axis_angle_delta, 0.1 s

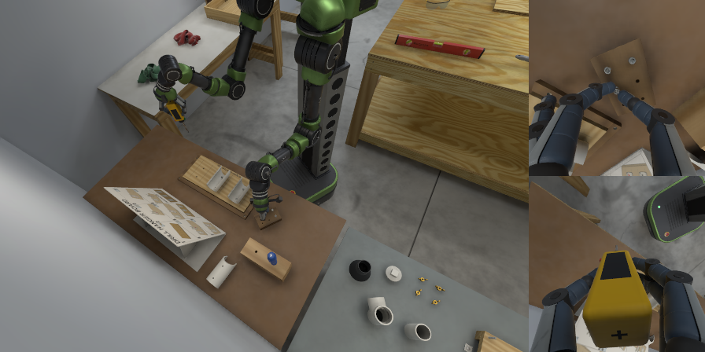R 587 -149 1094, -1 0 -100, -92 39 1, 35, tips 0 -26 144, 12 26 146, -12 27 146. L 461 418 892, 0 0 -100, 52 86 0, 43, tips 0 10 146, 12 -10 147, -12 -90 138. Base. Camera 565 839 1907, -16 -49 -86, -87 49 -11

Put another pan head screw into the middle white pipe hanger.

right position: 0.0 0.0 0.1; gripper: 2.0; thumb: 0.0 3.2 -1.3; index: 0.0 -3.1 -1.4; middle: 0.0 -2.7 -1.0
left position: 0.0 0.0 0.0; gripper: 2.7; thumb: 0.0 -0.3 -0.1; index: 0.0 0.5 -0.2; middle: 0.0 0.1 0.0
base: 0.0 0.0 0.0
